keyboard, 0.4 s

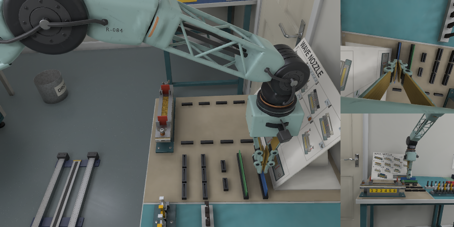R 213 711 528, 0 100 0, -100 0 4, 2. Camera 766, -6 67 74, 100 9 0

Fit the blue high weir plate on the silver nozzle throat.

> a1 r55 w2 x2
